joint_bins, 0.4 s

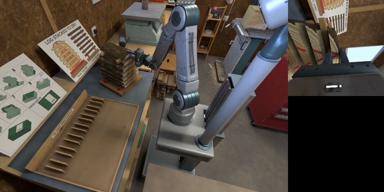R joints 56 18 10 142 153 70 -84, 481 -302 320, 94 -35 -2, 1 -1 100, 25. Torso joints 600. Base. Camera 173 547 844, 14 -66 -73, -97 -23 2

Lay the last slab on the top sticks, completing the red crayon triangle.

127 134 127 128 129 132 125 92 128 128 128 128
